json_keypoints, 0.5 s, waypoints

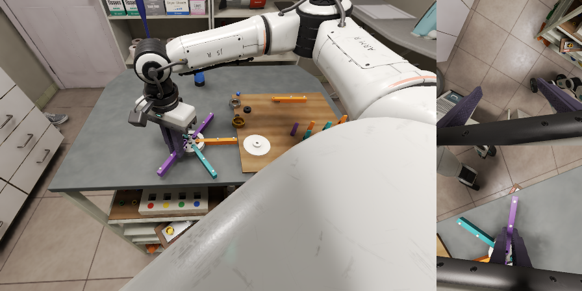R 454 -191 40, 0 0 -100, 93 36 0, 11. L 389 483 222, 0 0 -100, 0 -100 0, 128. Base. Head -42 50. Camera 127 -52 469, 47 -43 -77, -67 -74 0
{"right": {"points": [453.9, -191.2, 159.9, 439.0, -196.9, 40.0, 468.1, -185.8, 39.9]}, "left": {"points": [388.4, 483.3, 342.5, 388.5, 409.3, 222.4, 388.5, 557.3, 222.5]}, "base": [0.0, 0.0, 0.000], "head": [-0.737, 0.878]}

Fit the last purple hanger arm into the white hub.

{"right": {"points": [454.2, -192.2, 148.9, 445.0, -195.7, 28.9, 463.7, -188.5, 28.9]}, "left": {"points": [388.4, 483.4, 342.1, 388.4, 409.4, 222.1, 388.4, 557.4, 222.1]}, "base": [-0.2, -0.1, 0.000], "head": [-0.735, 0.878]}
